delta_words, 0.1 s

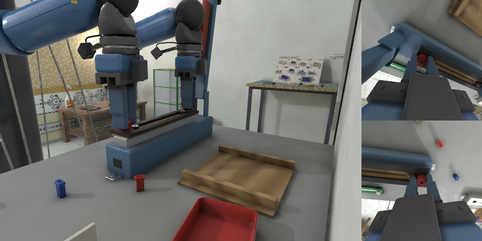R -109 114 436, 0 100 0, -28 0 -96, 23. L 21 115 626, -1 100 0, -29 0 -96, 23. Base. Camera 224, 0 25 97, 100 -1 0

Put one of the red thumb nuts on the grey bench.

R down 1 ccw 28 close 4 L right 0 ccw 28 close 4 B500500500
